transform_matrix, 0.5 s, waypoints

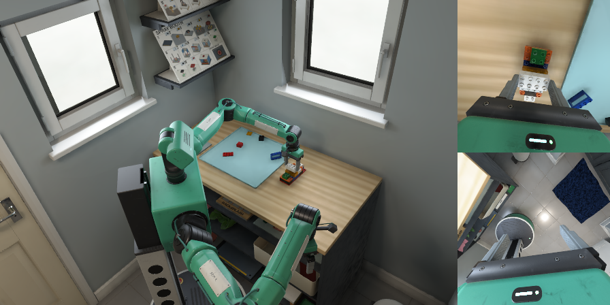R 447 -366 271, 0 0 -100, 0 -100 0, 110. L 647 312 83, 0 0 -100, -56 83 0, 62. Base. Camera 123 -1094 1374, 11 78 -62, 98 -20 -8
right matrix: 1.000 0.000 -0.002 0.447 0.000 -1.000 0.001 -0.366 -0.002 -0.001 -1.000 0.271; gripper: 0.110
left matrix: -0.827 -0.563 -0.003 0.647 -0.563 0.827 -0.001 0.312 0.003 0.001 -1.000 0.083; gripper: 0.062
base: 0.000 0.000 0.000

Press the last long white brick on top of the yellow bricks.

right matrix: 1.000 0.000 -0.002 0.447 0.000 -1.000 0.001 -0.366 -0.002 -0.001 -1.000 0.272
left matrix: -0.824 -0.566 0.000 0.647 -0.566 0.824 0.000 0.313 0.000 0.000 -1.000 0.076; gripper: 0.049
base: 0.000 0.000 0.001
